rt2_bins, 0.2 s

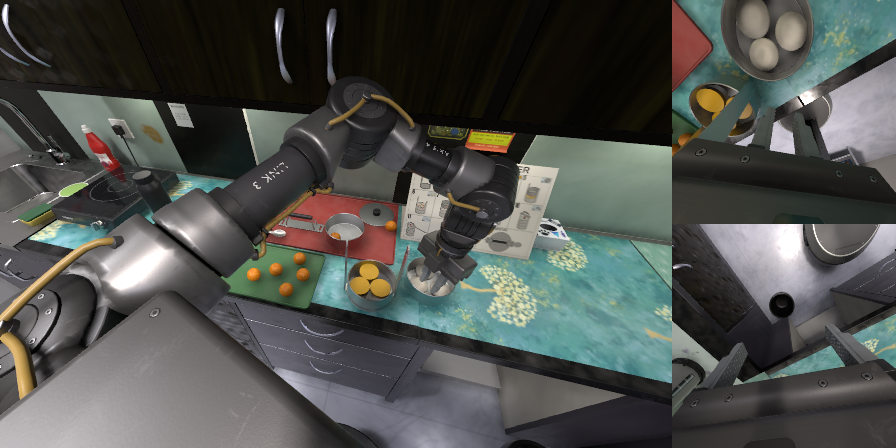R 355 -524 326, 0 0 -100, 0 100 0, 110. L 517 28 146, -9 5 -99, -47 -88 0, 26. Base. Head 33 44. Camera 120 44 657, 61 39 -69, 54 -84 0

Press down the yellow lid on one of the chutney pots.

0 128 128 128 128 128 128 0 117 143 140 131 134 178 196 128 128 128 128 128
